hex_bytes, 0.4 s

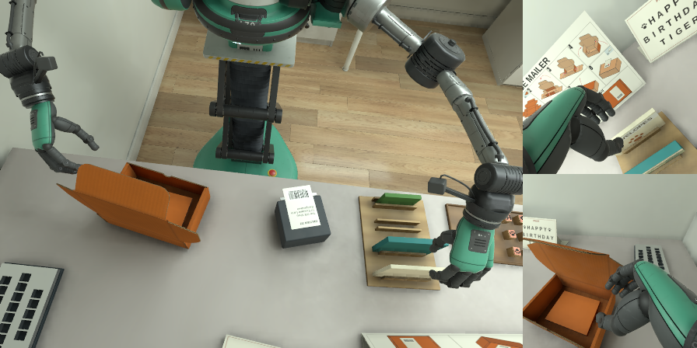R -359 637 355, 60 78 -15, -24 -1 -97, 40, tips 15 20 124, 21 75 125, 4 74 125, -13 74 122, -27 77 109. L 408 656 135, -1 100 1, 15 -1 99, 37, tips 15 -21 124, 21 -73 125, 4 -72 126, -13 -74 121, -27 -75 109. Base. Camera 1689, 5 89 45, 100 -6 0

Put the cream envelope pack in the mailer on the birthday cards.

8008008008008008009698008008008008008008008008008008008008008008007AE7F08AE8008008009FA800800800800800800800800800800800800800800800800800800
